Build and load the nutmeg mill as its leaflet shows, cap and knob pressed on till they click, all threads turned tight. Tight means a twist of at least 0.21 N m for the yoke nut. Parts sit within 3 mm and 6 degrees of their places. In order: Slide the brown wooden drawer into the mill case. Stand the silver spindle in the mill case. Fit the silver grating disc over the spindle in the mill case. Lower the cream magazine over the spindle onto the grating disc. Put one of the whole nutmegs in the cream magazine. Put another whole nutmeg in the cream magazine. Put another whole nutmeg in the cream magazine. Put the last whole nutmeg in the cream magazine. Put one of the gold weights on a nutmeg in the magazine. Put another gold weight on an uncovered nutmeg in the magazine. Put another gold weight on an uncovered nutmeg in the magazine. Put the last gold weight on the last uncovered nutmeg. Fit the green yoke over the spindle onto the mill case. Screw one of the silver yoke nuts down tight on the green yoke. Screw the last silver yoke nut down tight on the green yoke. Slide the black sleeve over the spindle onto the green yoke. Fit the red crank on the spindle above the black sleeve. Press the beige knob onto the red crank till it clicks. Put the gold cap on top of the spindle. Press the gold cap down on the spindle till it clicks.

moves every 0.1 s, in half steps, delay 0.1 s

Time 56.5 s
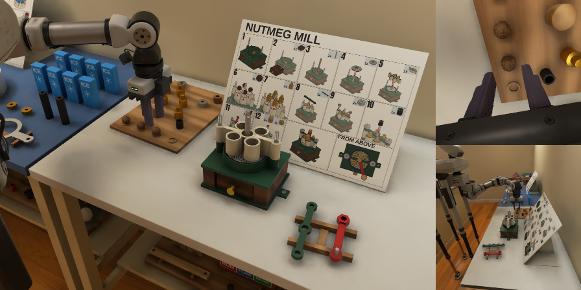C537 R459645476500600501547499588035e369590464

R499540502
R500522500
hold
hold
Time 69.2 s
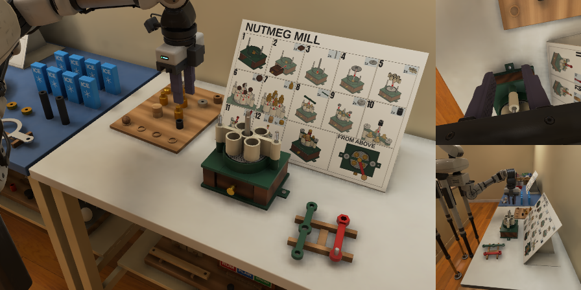C537 R476616458501600501548499588035e386573464

R418528566
R419528564e424534488
R419526564e430534485
R419528564
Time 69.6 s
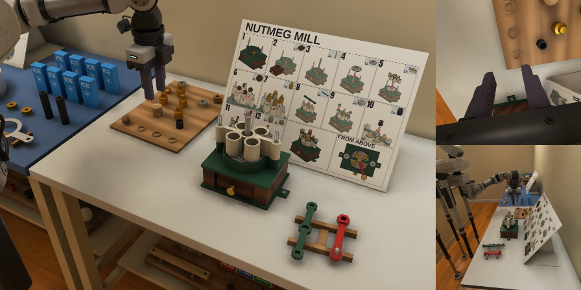C537 R458622473501600501548499588035e369581462

R420532563
R426540561
R435556553
R449568540
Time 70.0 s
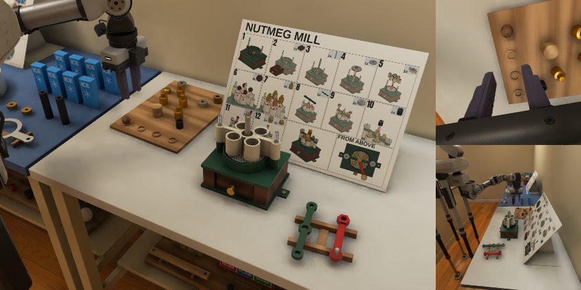C537 R441631486500600501547499588035e356588457

R470566524
R487554511
R496530502
hold
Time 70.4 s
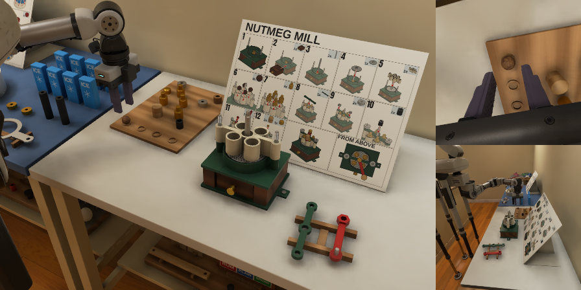C537 R437642489500600501547499588035e353594456

hold
hold
R502520501
R500540500
R500546500
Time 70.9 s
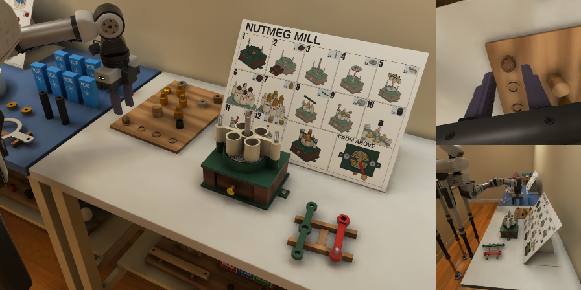C537 R437645489500600501547499588035e352595456

R500538500
R500522500
hold
hold
